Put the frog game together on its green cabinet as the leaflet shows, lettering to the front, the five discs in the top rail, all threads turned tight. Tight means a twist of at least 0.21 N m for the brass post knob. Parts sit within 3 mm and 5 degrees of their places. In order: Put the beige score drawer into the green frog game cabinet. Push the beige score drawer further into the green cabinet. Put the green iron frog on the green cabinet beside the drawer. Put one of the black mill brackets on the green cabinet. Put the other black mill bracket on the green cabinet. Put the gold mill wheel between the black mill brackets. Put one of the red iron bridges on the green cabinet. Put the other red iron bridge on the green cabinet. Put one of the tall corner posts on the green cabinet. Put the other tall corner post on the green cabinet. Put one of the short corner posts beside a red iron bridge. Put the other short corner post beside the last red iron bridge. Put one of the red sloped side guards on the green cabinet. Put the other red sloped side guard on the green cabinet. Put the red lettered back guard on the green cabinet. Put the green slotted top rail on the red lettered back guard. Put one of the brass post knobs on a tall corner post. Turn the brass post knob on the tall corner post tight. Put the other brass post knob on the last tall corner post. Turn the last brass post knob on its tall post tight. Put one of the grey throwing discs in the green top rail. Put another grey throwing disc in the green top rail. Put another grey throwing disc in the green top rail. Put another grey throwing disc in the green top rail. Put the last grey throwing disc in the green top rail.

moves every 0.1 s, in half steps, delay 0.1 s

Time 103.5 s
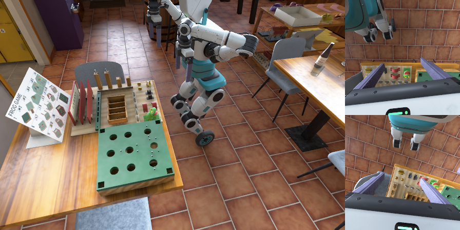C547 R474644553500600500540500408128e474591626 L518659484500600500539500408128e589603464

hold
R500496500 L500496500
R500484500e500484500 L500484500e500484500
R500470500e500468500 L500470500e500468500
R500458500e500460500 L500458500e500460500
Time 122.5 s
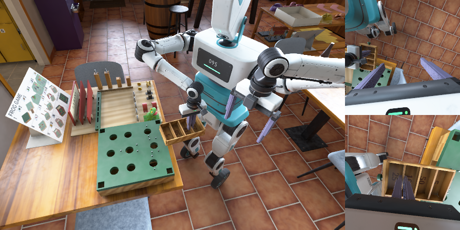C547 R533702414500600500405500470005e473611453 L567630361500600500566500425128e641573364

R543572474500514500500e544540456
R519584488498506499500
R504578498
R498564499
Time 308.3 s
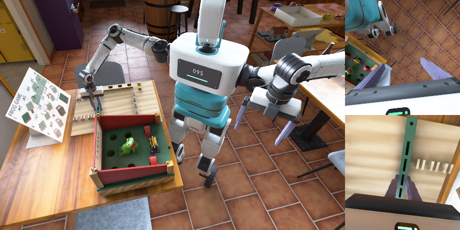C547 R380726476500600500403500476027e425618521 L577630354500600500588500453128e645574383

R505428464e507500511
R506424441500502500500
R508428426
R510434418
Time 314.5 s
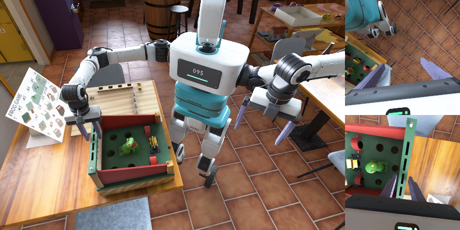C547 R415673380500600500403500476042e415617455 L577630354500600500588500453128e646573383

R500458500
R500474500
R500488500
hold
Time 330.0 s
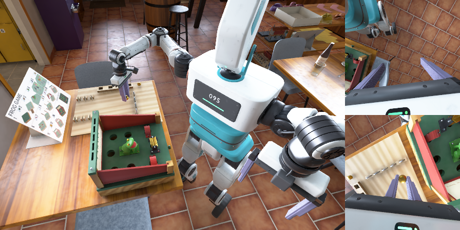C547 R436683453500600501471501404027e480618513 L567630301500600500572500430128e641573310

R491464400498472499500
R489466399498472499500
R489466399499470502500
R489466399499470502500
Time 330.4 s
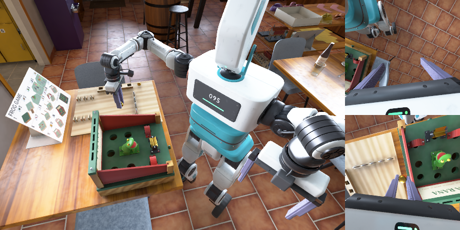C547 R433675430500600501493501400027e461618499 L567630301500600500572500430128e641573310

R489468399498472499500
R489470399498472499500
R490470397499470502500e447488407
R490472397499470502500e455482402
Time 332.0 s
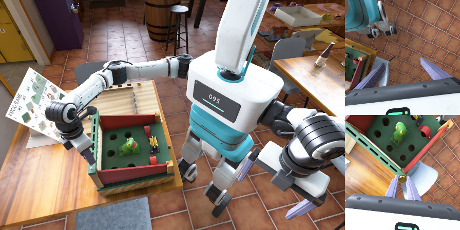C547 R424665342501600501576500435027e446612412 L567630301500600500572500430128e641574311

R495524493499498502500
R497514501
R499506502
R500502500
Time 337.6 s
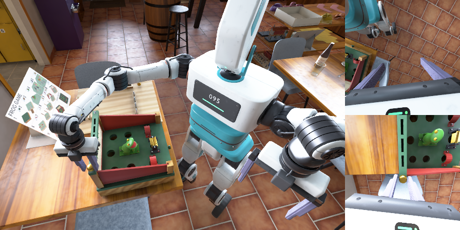C547 R424673341500600500600500507037e445616412 L567630301500600500572500430128e641574311

R500500500500410500500
R500500500500396500500
R500500500500394500500
R500500500500394500500
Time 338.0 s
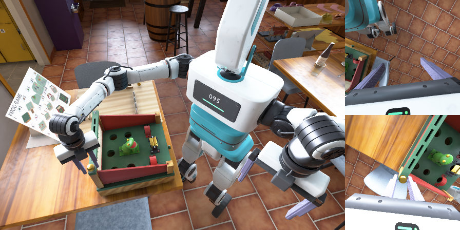C547 R424673341500600500568500573037e445616412 L567630301500600500572500430128e641574311

R500500500500396500500
R500500500500396500500
R500500500498394499500
R500500500498394499500
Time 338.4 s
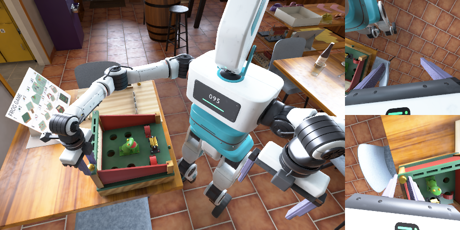C547 R424673341500600500494500600037e445616412 L567630301500600500572500430128e641574311

R500500500500396500500
R500500500500396500500
R498500499500394500500
R498500499500394500500
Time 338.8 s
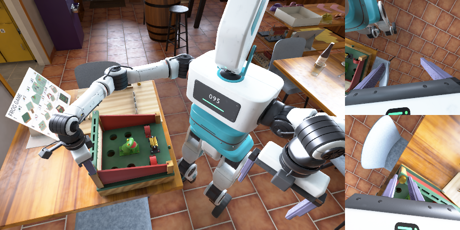C547 R424673341500600500424500564037e445616412 L567630301500600500572500430128e641574311

R501500498500394500500
R500500500500394500500
R500500500498394499500
R500500500498396499500
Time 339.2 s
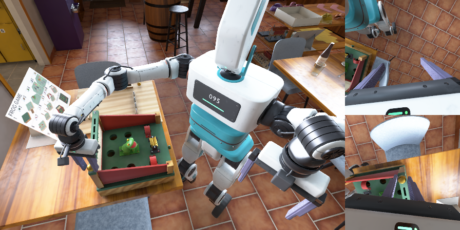C547 R424673341500600500401500488037e445615412 L567630301500600500572500430128e641574311

R500500500500396500500
R500500500500394500500
R500500500500394500500
R500500500500396500500
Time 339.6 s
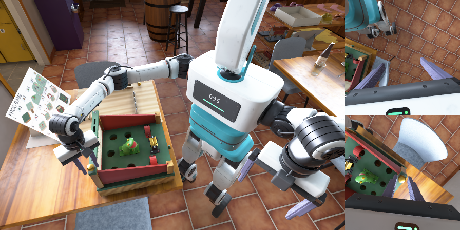C547 R424673341500600500440500420037e445615412 L567630301500600500572500430128e641574311

R500500500500396500500
R500500500500394500500
R500500500500394500500
R500500500500394500500
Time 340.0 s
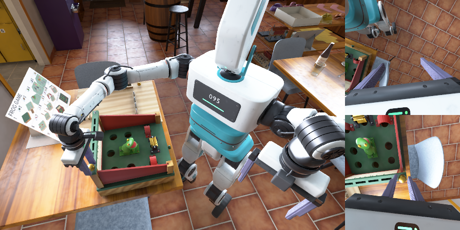C547 R424673341500600500516500401037e445615412 L567630301500600500572500430128e641574311

R500500500500394500500
R500500500500396500500
R500500500500404500463
R500500500500444500500
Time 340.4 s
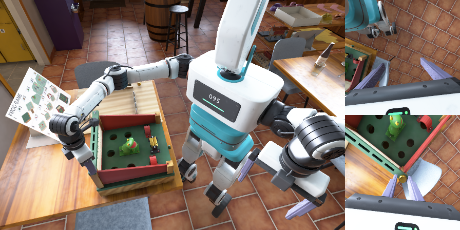C547 R424673341500600500581500442037e445615412 L567630301500600500572500430128e641574311

R500502500500494500500
R500502500500548500500
R500500500500586500500
R500500500500600500500
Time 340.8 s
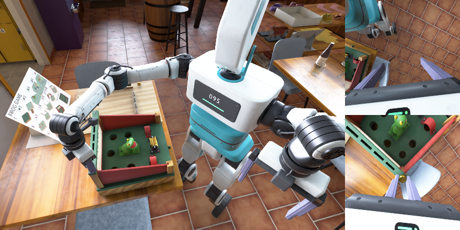C547 R424673341500600500562500421026e445615412 L567630301500600500572500430128e641574311

R500500500500604500500
R500500500500604500500
R501500498500604500500
R501500498500604500500
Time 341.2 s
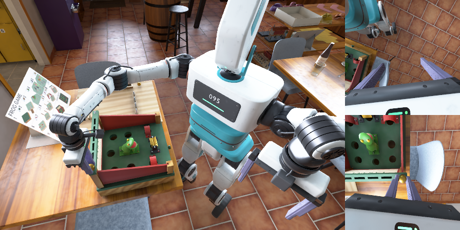C547 R424673341500600501487501401026e445616412 L567630301500600500572500430128e641574311

R501500498498604499500
R500500500498604499500
R500500500499604502500
R498500499499604502500
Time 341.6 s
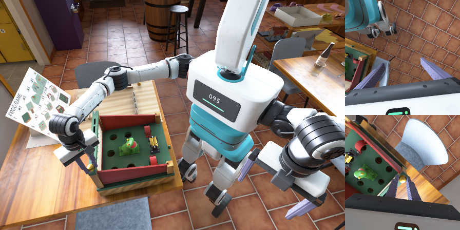C547 R424673341500600501420501440026e445616412 L567630301500600500572500430128e641574311

R498500499500604500500
R498500499499604502500
R500500500499604502500
R498500499499604502500
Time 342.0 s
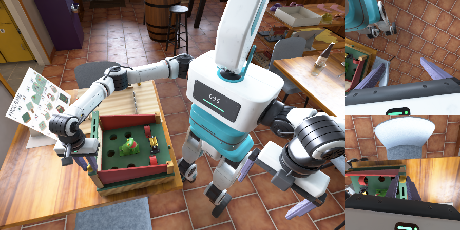C547 R424673341501600500401501516026e445616412 L567630301500600500572500430128e641574311

R498500499500604500500
R498500499500604500500
R500500500501604503500
R500500500501604503500
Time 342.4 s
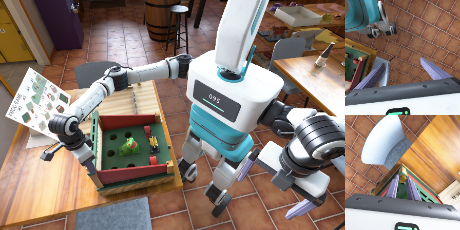C547 R424673341500600500443500582026e445616412 L567630301500600500572500430128e641574311

R500500500500604500500
R500500500500604500500
R500500500500604500500e499494497
R500500500500604500500
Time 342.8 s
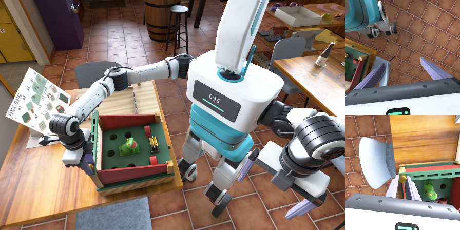C547 R424673341500600500519500598026e445616412 L567630301500600500572500430128e641573311

R500500500500604500500
R500500500500604500500
R500500500500604500500
R500500500500604500500
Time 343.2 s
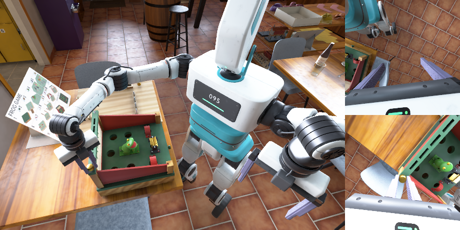C547 R424673341500600500584500555026e445616412 L567630301500600500572500430128e641573310

R501500498500598500511
R501500498500564500500
R500500500499528502500
hold
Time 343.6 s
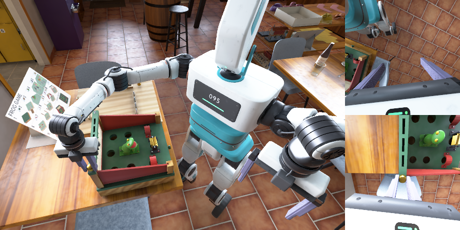C547 R424673341500600500600500508026e445617412 L567630301500600500572500430128e641573310

hold
hold
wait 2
R500500500500456500500
R500500500501410498500
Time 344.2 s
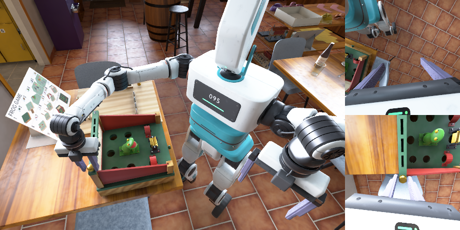C547 R424673341500600500599500512037e445617412 L567630301500600500572500430128e641573310

R500498500501396498500
R500498500500394500500
R500500500498394499500
R500500500498394499500
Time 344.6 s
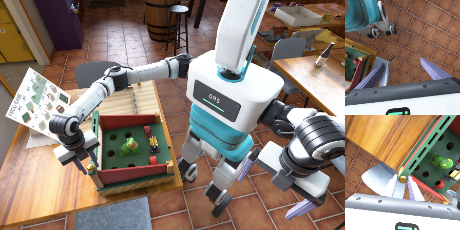C547 R424673341500600500560500580037e445616412 L567630301500600500572500430128e641573310

R500500500499394502500
R498500499499394502500
R498500499500396500500
R500500500500396500500
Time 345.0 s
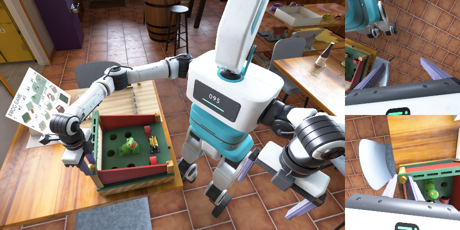C547 R424673341500600500484500599037e445616412 L567630301500600500572500430128e641573310

R500500500500394500500
R500500500500394500500
R500500500500394500500
R500500500500394500500
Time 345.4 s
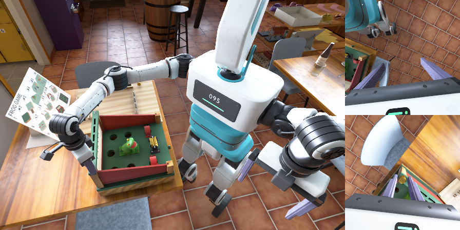C547 R424673341500600500417500556037e445616412 L567630301500600500572500430128e641573310

R500500500500396500500
R500500500500396500500
R500500500500394500500
R500500500500394500500
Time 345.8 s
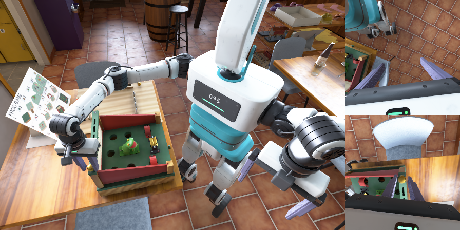C547 R424673341500600500402500479037e445616412 L567630301500600500572500430128e641573310

R500500500500394500500
R500500500501396498500
R500500500501396498500
R501500498500394500500
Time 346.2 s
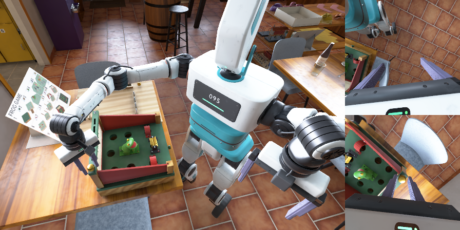C547 R424673341500600500448500415037e445615412 L567630301500600500572500430128e641573310

R500500500498394499500
R500500500500394500500
R500500500500394500500
R500500500500394500500
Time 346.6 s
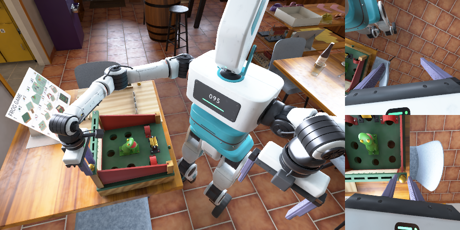C547 R424673341500600500527500404037e445615412 L567630301500600500572500430128e641573310

R500500500500396500500
R500500500500404500463
R500500500500444500500
R500502500500494500500
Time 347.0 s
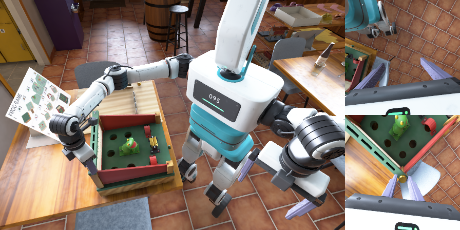C547 R424673341500600500584500446037e445615412 L567630301500600500572500430128e641573310

R500502500500548500500
R500502500500586500500
R500502500500602500500
R500502500500604500500
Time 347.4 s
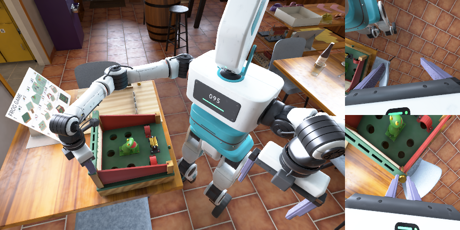C547 R424673341500600500554500416026e445615412 L567630301500600500572500430128e641573310

R500502500500604500500
R500502500500604500500
R500502500500604500500
R499502497500604500500
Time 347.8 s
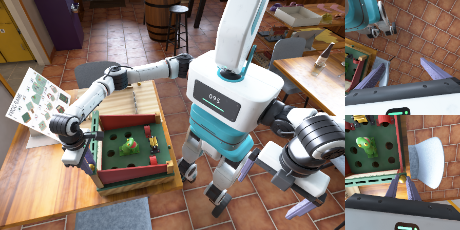C547 R424673341500600500478500403026e445616412 L567630301500600500572500430128e641573310

R499502497500604500500
R501502498499604502500
R500502500497604501500
R498502499497604501500
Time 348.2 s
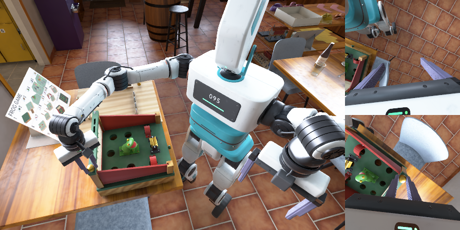C547 R424673341500600501414500448026e445616412 L567630301500600500572500430128e641573310

R498500499500604500500
R498500499500604500500
R498500499499604502500
R498500499499604502500
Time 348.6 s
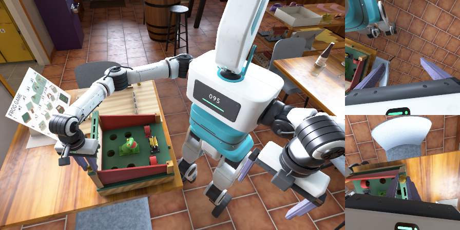C547 R424673341501600500403501525026e445616412 L567630301500600500572500430128e641573310

R498500499500604500500
R500500500500604500500
R500500500502604501500
R500500500502604501500
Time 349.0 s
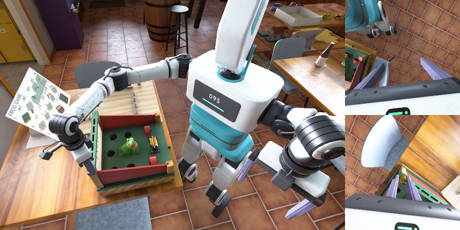C547 R424673341500600500451500587026e445617412 L567630301500600500572500430128e641573310

R500500500500604500500e499494502
R500500500500604500500
R500500500500604500500
R500500500500604500500
